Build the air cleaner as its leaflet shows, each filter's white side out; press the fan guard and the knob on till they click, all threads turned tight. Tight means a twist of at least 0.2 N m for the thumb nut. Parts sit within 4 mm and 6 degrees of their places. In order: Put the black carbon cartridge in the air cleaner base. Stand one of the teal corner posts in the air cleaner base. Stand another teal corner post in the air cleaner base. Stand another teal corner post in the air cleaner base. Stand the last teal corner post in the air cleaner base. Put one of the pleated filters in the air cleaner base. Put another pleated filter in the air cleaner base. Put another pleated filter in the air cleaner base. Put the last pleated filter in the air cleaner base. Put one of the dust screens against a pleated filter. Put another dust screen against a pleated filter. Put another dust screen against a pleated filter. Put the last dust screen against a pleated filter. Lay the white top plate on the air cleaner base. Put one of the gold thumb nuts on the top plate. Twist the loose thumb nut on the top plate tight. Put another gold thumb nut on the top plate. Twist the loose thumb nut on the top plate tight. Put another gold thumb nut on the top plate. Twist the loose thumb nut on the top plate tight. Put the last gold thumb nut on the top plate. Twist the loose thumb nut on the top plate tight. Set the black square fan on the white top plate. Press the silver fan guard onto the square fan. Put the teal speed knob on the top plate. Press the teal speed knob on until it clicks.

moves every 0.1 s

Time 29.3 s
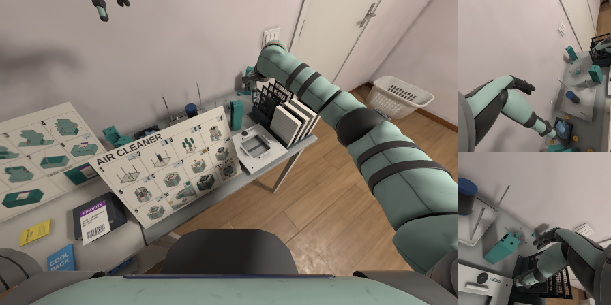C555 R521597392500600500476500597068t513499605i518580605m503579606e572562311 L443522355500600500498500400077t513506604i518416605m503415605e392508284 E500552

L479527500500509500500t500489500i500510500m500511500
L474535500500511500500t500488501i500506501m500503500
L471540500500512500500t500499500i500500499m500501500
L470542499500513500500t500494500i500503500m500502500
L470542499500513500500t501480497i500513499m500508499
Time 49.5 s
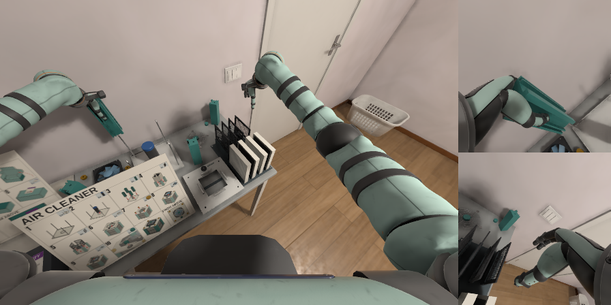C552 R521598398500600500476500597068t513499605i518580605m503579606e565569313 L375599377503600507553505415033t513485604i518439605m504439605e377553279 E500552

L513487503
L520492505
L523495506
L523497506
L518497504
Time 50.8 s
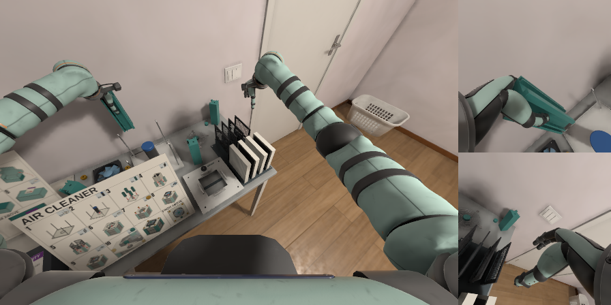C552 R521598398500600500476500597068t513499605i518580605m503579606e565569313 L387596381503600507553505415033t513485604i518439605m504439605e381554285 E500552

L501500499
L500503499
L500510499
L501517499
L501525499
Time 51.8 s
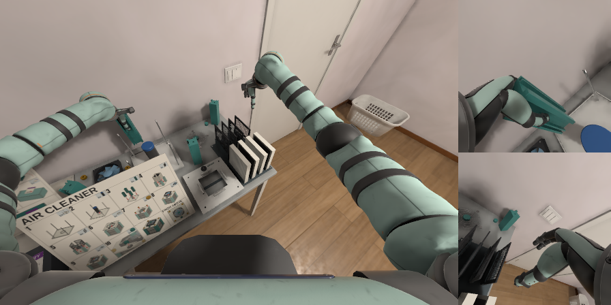C552 R521598398500600500476500597068t513499605i518580605m503579606e565569313 L387621381503600507553504415033t513485604i518439605m504439605e384566285 E500552

L501535499e511516507
L501535499
L502531498
L502526498
L501520499
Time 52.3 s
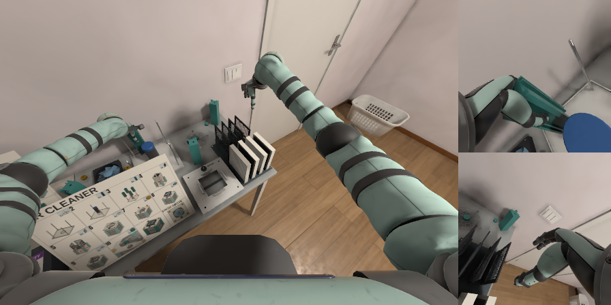C552 R521598398500600500476500597068t513499605i518580605m503579606e565569313 L387640381503600507553504415033t513485604i518439605m504439605e389574287 E500552

L501514499
L501508498
L501503498500500501500
hold
hold
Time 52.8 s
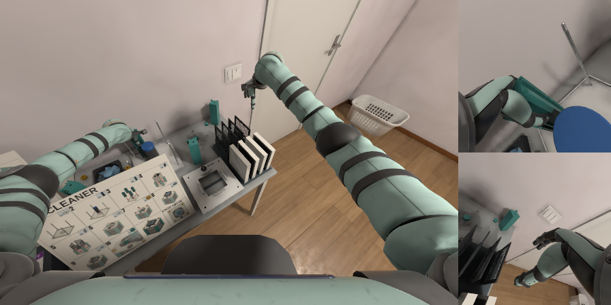C552 R521598398500600500476500597068t513499605i518580605m503579606e565569313 L387645381502600507553505415033t513485604i518439605m504439605e391577288 E500552

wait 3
L501499499
L501500499
L501501498
L501502498
L502502498
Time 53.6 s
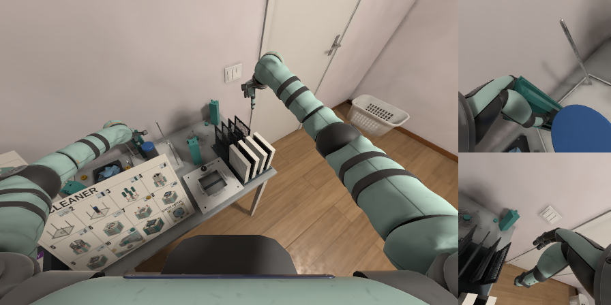C552 R521598398500600500476500597068t513499605i518580605m503579606e565569313 L387647381502600507553505415033t513485604i518439605m504439605e392578288 E500552

L501501499
hold
hold
hold
L502498498t501492499i500505499m500505498
Lt501500500i500501500m500501500
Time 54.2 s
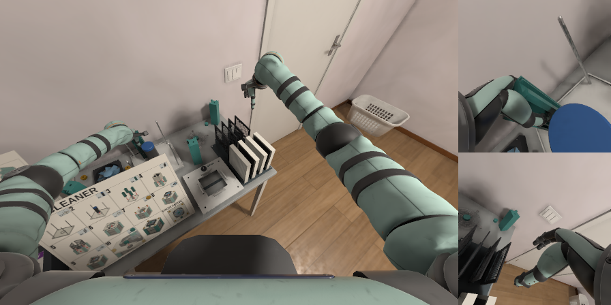C552 R521598398500600500476500597068t513499605i518580605m503579606e565569313 L387648381502600507553505415034t513485604i518438605m504439605e393578289 E500552

Lt500501500i500499500m500499500
Lt500501500i500498500m500498500
Lt500501500i500498500m500498500
Lt500502500i500498500m500497500
Lt500508500i500491500m500491500
Lt500508500i500490500
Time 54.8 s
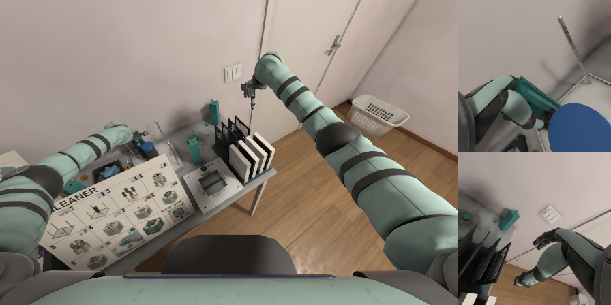C552 R521598398500600500476500597068t513499605i518580605m503579606e565569313 L387648381502600507553505415049t513493604i518430606m503431606e392578289 E500552

Lt499507500i500492499
hold
hold
Lt500493500i500503500m500502499
Lt501482499i499510500m500505499
Lt502473497i499517500m500508499
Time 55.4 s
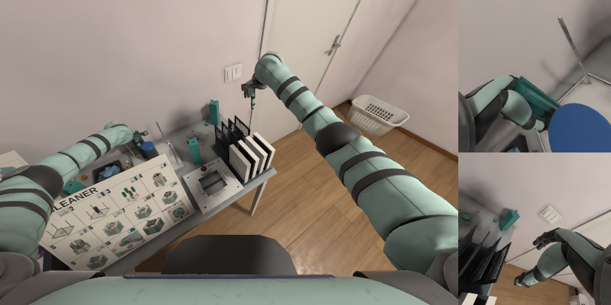C552 R521598398500600500476500597068t513499605i518580605m503579606e565569313 L387648382502600507553505415053t513494604i518427605m503429605e392578289 E500552

L501497499t501481497i500513499
L501494499t500488498i500509499m500507499
L501490499t500494499i500503500m500503500
L501485499499500500500t500496500i500501500m500501500
L503482499497499501500t500498500i500499500
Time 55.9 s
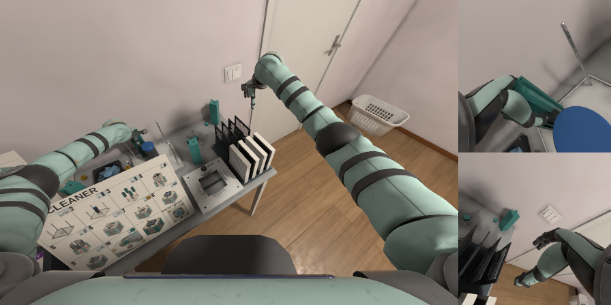C552 R521598398500600500476500597068t513499605i518580605m503579606e565569313 L387645381502600506553504415035t513484604i517436605m503436605e391577288 E500552

L504480499496498502500t500499500m500499500
L504482499496498502500t499500500i500499500
L503487499497498501500t500501500i500499500
L502492499t500501500i500499500
Lt500501500i500499500
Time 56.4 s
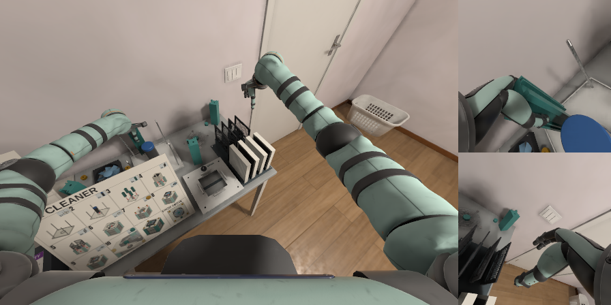C552 R521598398500600500476500597068t513499605i518580605m503579606e565569313 L388638381500600501555500417038t513486604i518434605m503435605e391574290 E500552

hold
Lt500501500i500499500
hold
hold
L501499499t500502500i500499500m500496500
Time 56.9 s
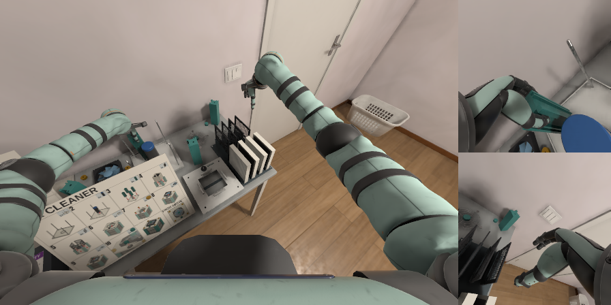C552 R521598398500600500476500597068t513499605i518580605m503579606e565569313 L388638381500600500555500417041t512487604i518433605m503435605e391574290 E500552

L500501499t500506500i500495500m500493500
L499504498
L498507498501500500500
L497509498502501500500
L497509498502501500500
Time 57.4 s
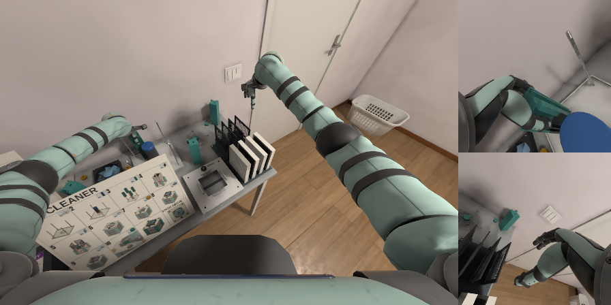C552 R521598398500600500476500597068t513499605i518580605m503579606e565569313 L387641381500600501555501417052t513493604i518428605m503429605e392575289 E500552

L498509499
L499509499501500499500
L499506498
L500504498501500500500
L501502499
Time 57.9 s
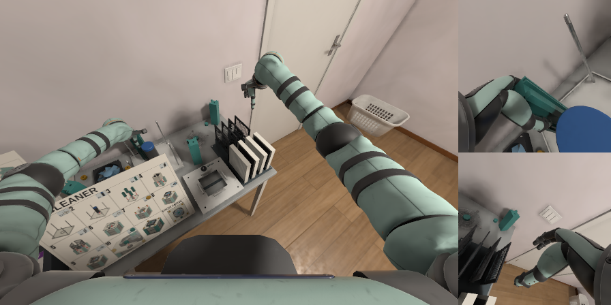C552 R521598398500600500476500597068t513499605i518580605m503579606e565569313 L385646381501600503554502416052t513493604i518428605m503429605e393578290 E500552

L501500499
Lm500500501
Li500500501
hold
L501499499t500499501
Lt500502501i500498500m500497500
Lt500509501i500491500m500491500
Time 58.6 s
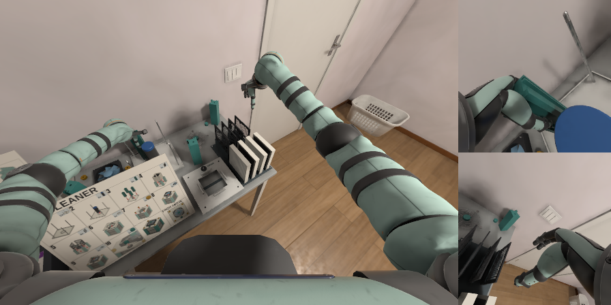C552 R521598398500600500476500597068t513499605i518580605m503579606e564569313 L385647382501600504554502416054t513494605i518427606m503428606e393578290 E500552

Lt500514499i500486499m500488500
Lt501513498i500487498
Lt501508498i500492498
hold
Li500499500
